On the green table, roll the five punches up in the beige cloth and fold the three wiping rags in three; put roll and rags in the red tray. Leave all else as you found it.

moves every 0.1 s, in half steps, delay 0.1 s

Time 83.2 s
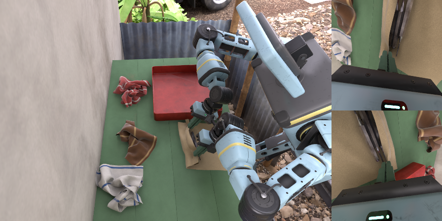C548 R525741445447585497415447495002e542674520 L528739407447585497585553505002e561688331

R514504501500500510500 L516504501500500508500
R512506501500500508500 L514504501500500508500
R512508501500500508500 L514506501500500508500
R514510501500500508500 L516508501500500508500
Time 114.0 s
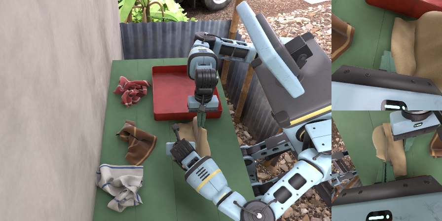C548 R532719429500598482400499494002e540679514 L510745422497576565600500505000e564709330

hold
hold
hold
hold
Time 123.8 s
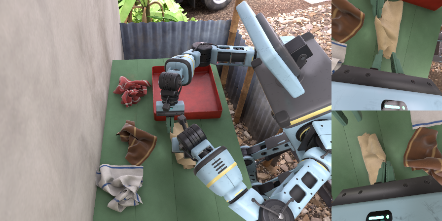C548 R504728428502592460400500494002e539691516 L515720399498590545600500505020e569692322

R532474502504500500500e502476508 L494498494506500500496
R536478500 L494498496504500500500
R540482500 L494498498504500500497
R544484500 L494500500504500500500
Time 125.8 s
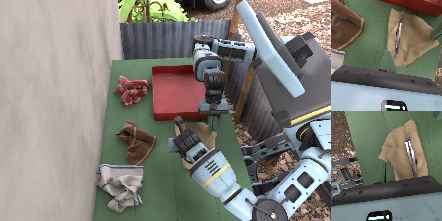C548 R547730430502592462400500494002e541691527 L512727407497587550600500505000e566697326

R516514501 L499510512
R508508500 L500506508
hold
hold
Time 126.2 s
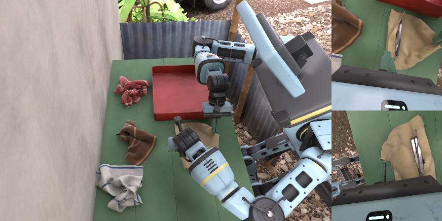C548 R549733430502592462400500494002e541692527 L512729409497587550600500505000e565697327

hold
L497508516498500500500
L492518536494500500500e477494529
L490526550492500500500
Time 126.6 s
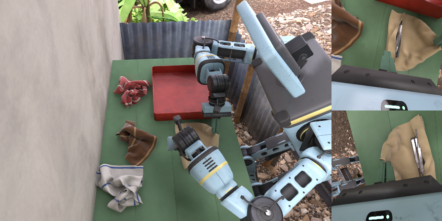C548 R549733430502592462400500494002e541692527 L511731413498588548600500505000e563697330

L489528554490500500500
L492528548492500500500
L494528538494498500500
L497528526
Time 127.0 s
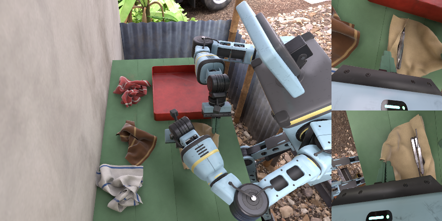C548 R549732430502592462400500494002e541692527 L509737423498590543600500505000e557698339

L499524518
L504520510
L506514506
L510508502
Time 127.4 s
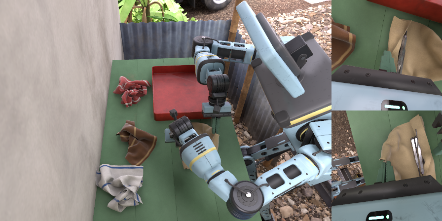C548 R549732430502592462400500494002e541692527 L510741426498591542600500506000e556700341

L514500501
L520494499
L522492501
L522490501e504488490
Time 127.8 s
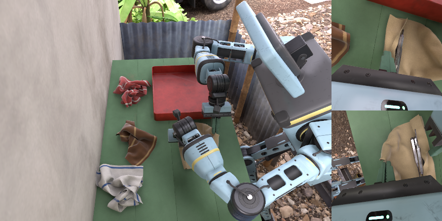C548 R549732430502592462400500494002e541692527 L514741426497590543600500506000e557700339

L522490501
L520490501
L520492501
L524494501
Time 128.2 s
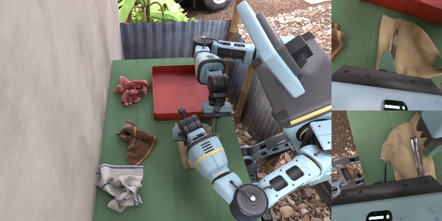C548 R549733430502592462400500494002e541692527 L518739427497590543600500506000e558698337

L526498501
L528500501
L526500501
L522500501
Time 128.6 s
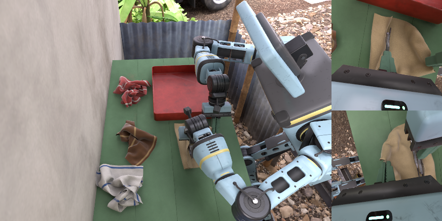C548 R549732430502592462400500494002e541692527 L524738427497590543600500506000e559698335

L514498499
L507486488
L503472476
L502462468
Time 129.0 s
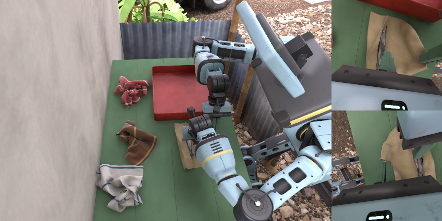C548 R549732430502592462400500494002e541692527 L526735424497590543600500506000e561697332

L503462470500502500500
L501476480
hold
hold
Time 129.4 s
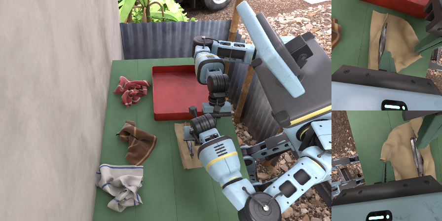C548 R549732430502592462400500494002e541692527 L527730420498590543600500505000e563695329

hold
L494502502494500494510
L484504505487502487516
R500500502 L478508509481504483500e468480548
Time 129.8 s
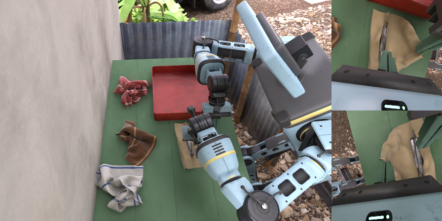C548 R549732430502592462400500494002e541692527 L525730420502592538600496505016e560694333

L476510509479504479508
L474508507479504479500
L474510507481504481504
L478510509485504485500
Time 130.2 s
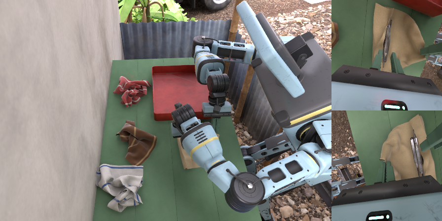C548 R549732430502592462400500494002e541692527 L519732422518595524598480503028e553691346

L484512509489502489500
L490516505
L494520504
L496526506
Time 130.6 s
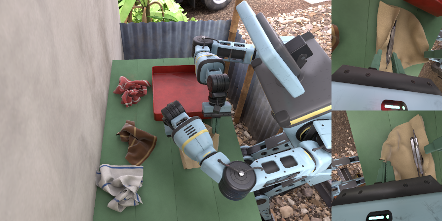C548 R549732430502592462400500494002e541692527 L517736423523595519597476504028e550692352

L496528506
R500500500 L496526504
L496522502
L498512502
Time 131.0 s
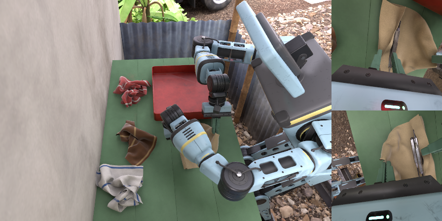C548 R549732430502592462400500494002e541692527 L516741424523595519597476504028e550695353

hold
hold
L500500500500502500495
hold
L502500500500500500500
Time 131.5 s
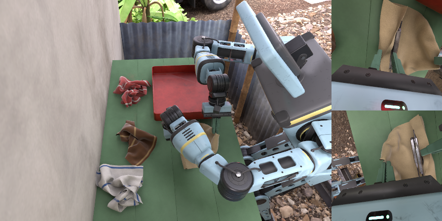C548 R549732430502592462400500494002e541692527 L516742425523595519597476503023e550695354

hold
hold
L500500500500500500494
hold
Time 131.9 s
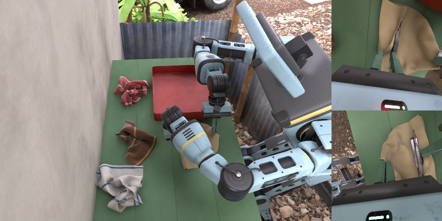C548 R549732430502592462400500494002e541692527 L516742425523595519597476503017e550695353

L500500500500500500494
L502500500
L502500500500500500497
L502500500
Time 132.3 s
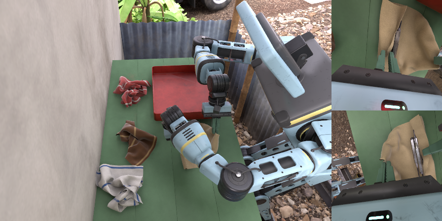C548 R549732430502592462400500494002e541692527 L516742425523596519597476503005e550695353

L502500500
hold
hold
L500500500500500500495
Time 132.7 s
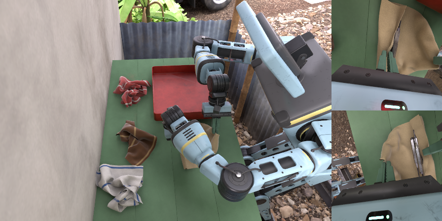C548 R549732430502592462400500494002e541692527 L517742425523595519597476503005e550695353

L502500500
hold
hold
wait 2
L500494500502500502500
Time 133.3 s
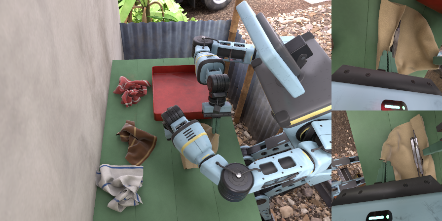C548 R549732430502592462400500494002e541692527 L517742425523596519597476503002e550695353

L500486498504498506500e503488488
L500482498504498508500e505484484
L500480498506498508500
L500482498507498510500
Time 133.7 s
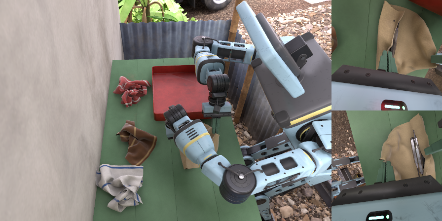C548 R549732430502592462400500494002e541692527 L517738424517596522598481504002e551693350

L502484498507498512500
L506486498509498514500
L508488498511498517500
L512490499513498517500
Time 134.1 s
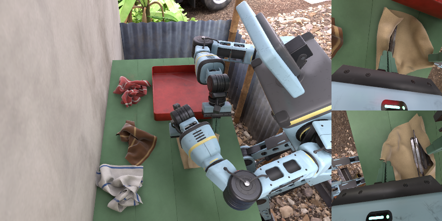C548 R549732430502592462400500494002e541692527 L518735424506596529600492504002e554693343

L514492501513498519500
L514498501511496519500
L514502501509496516500
L514506501507498514500
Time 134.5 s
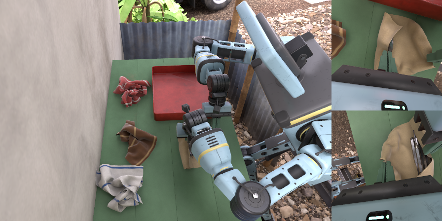C548 R549732430502592462400500494002e541692527 L521735424492593537600505507002e558694335

L514508501505498514500
L514510501505498514500
L514510501505498514500
L512510501503498512500e511500485
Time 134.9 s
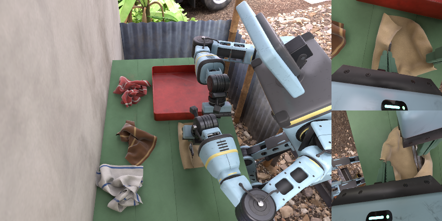C548 R549732430502592462400500494002e541692527 L524737424482590540598516509002e562696331

L510506498504498508500
L506502500
L502502500500500502500
hold
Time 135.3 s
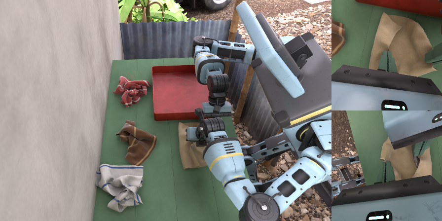C548 R549732430502592462400500494002e541692527 L525738424478588541597520510002e563696329

hold
hold
R500500502 L502500500506504508500
R500498504496500500500 L504502498511506519500
R500496504494500500500 L506504496513508525500
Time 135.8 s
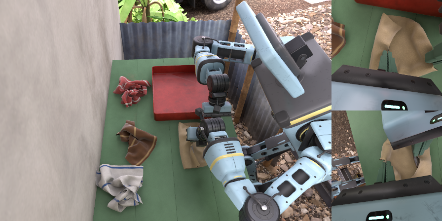C548 R549732430502592461400500494002e541692528 L525738424474586544597524509002e565698327

R500496504494500500500 L506504496515510527500
R500498504494500500500 L506504498515510529500
R500498504494500500500 L508506498515510529500
R500496504494500500500 L508506498513508527500
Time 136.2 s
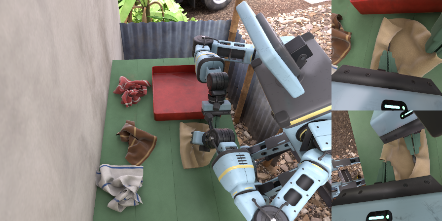C548 R549732431502590457400500494002e542694531 L527739424461574554590543505002e572704320

R500496504496500500500 L508506498509508524500
R498496504496500500500 L508506500507506524500
R496496504 L508506500507506524500
R498496504498500500500 L506506500507504520500
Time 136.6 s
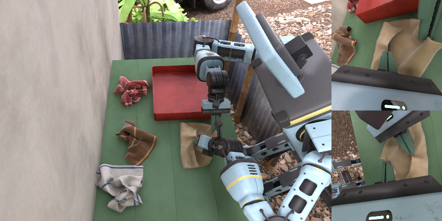C548 R549731432502589454400500494002e543695533 L529740424451562561580559504002e578709316

R498496502498500500500 L506506500505504516500
L504502500504502510500
hold
L500500500
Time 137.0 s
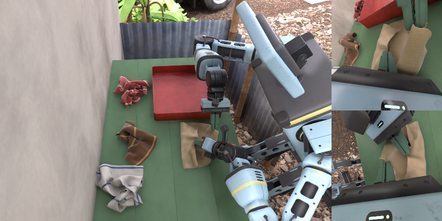C548 R549730432502588453400500494002e543695534 L530741424447555564574567504002e581712315

hold
hold
R494496500 L498500500500500498500
R488490499 L498498500500500494500
R484484499502500500500 L496498500500500492500
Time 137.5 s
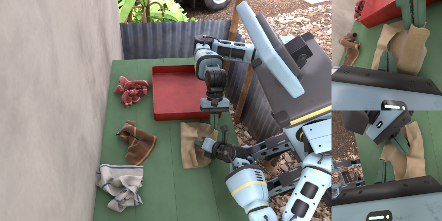C548 R547729432502588453400500494002e543694534 L529741424448556564575565505002e581711315

R482482499504500500500 L496498500500500492500
R480482499 L496498500500500492500
R478480499502500500500 L496498500500500490500
R478480499502500500500 L494500500501500488500e490478504
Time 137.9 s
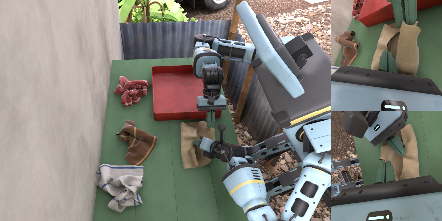C548 R543725432503589455400500494002e543692532 L528740424452559565580560505002e579709315

R476482499 L494498500501500488500
R476484499 L494498500501502488500
R476484499 L492498500499502488500
R472482499 L492496500499500488500
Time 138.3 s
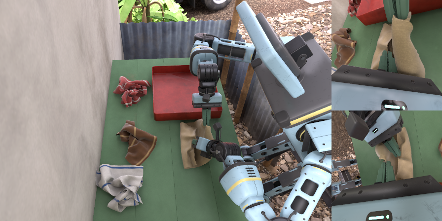C548 R537721432503590456400500494002e542690531 L527740424458563565585552504002e577705316

R472482499 L492498500501500486500
R472484497 L492498500501500486500
R470486497 L492498500501500486500
R470488499 L492496500501500486500
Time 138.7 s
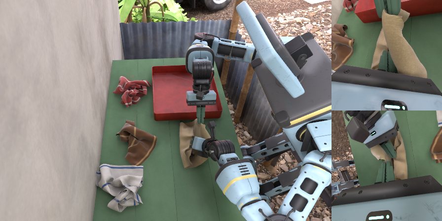C548 R531718431503590456400500494002e542688529 L525739424465567565590543505002e575703317

R470492501 L492496500501500486500
R470494499e498490492 L494498500501500486500
R470496499 L494500500501500486500
R468496498500500502500 L494500500501500488500
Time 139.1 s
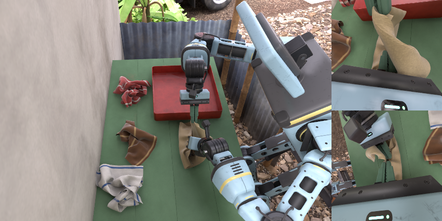C548 R524717431503590456400500494002e541687527 L524739423472570566594533505002e574702318

R468498498 L494498500501500488500
R468496498 L494498500501500486500
R470496499 L496498502501500488500
R474498499 L496498500500500490500
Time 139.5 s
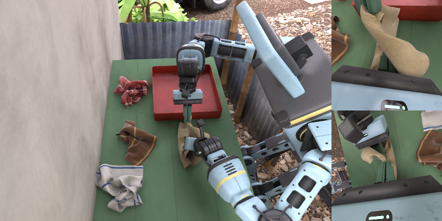C548 R518716431502590456400500494002e541687525 L522739424478572566597524505001e572701320

R480498499 L496498500500500492500
R488500499
hold
hold
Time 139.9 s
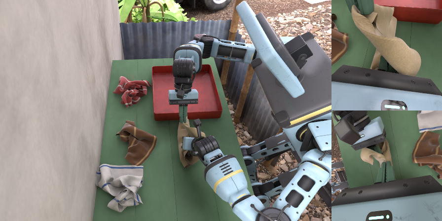C548 R515716431502590456400500494002e541687524 L522738423481572566598521505001e571701321

hold
hold
hold
hold
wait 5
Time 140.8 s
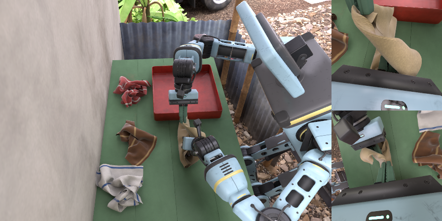C548 R515716431502590456400500494002e541687524 L522738423481572566598521505001e571701321

R500498500
R496502502 L500502500500500498500
R486508501 L500502500502500496500
R478514501 L500500500502500494500
R474518501 L500500500502500494500
R472522503 L500500500504502494500
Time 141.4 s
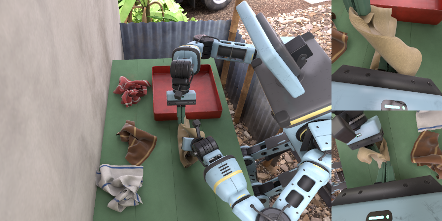C548 R511719431502590456400500494002e540689523 L522738423483572567598518506001e571702321

R472522503 L500502500504502494500
R474522501 L500502500504500494500
R478524501 L500500500502500494500
R480524501 L500500500502500492500
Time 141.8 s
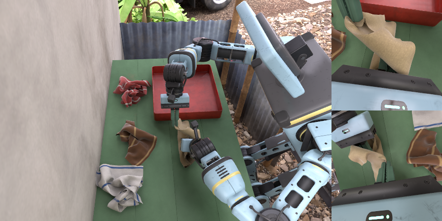C548 R506724431503590456400500494002e540691521 L522739423486571569599514506001e571703321

R480524503 L498500500504500494500
R482524501 L498500500504500494500
R486524501 L500500500502500494500
R490524500 L502500500502500494500
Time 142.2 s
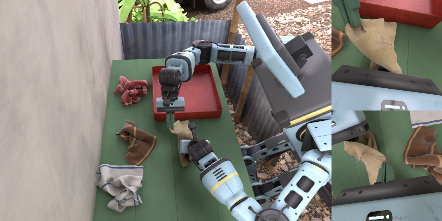C548 R502729431503590456400500494002e540694520 L521739423490570571599509506001e571704321

R492524500 L500500500504500492500
R494524500 L500500500504500492500
R496526500 L500500500504502494500
R496522500 L500500500504502494500
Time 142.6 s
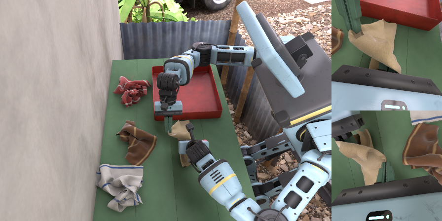C548 R501735431503590456400500494002e540697520 L521739423493568573600503506001e571705322

R496518500 L500500500502500494500
R498514500
L502500500500500498500
hold
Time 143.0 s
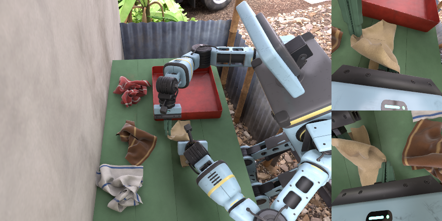C548 R500739431502590456400500494002e540698520 L521739423496567574600500505001e571706322

hold
R498492502 L500500500504500500500
R498484502 L500500498
R500480502 L500498498506500500500
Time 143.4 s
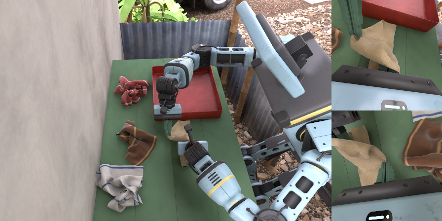C548 R500737431502590456400500494002e540698520 L521739423496566575600500505001e571706321

R500478502 L500498498508500500500
R498476502 L500500498508500500500
R498476502 L500500498506500498500
R502476500 L500500498506500500500
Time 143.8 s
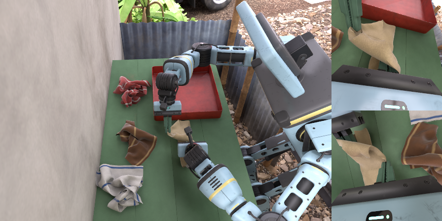C548 R500733432502590456400500494002e540695519 L521739423496562578600500505001e573708320

R506476500 L502500498506500500500e506496492
R508476500 Le504498494
R510476500 L502500498504500500500
R510480500 L502500500504500500500
